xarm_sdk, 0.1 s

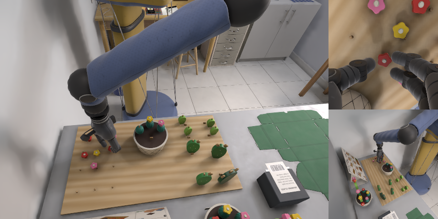R 112 -802 59, 0 0 -100, -88 48 0, 24, tips 0 -24 176, 15 23 178, -15 23 178. Base. Camera 411 -1126 740, -15 65 -75, 96 28 4
arm.set_servo_cartesian([111.8, -802.3, 59.3, 180.0, 0.3, -118.7])
arm.set_gripper_position(136)
arm.move_thumb(0.0, -24.2, 176.3)
arm.move_index(15.2, 22.5, 178.0)
arm.move_middle(-15.2, 22.9, 178.3)
base.move(0.0, 0.0, 0.0)

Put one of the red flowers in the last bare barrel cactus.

arm.set_servo_cartesian([112.1, -801.7, 53.0, 179.9, 0.3, -118.2])
arm.set_gripper_position(135)
arm.move_index(15.2, 21.9, 177.9)
arm.move_middle(-15.2, 23.1, 178.2)
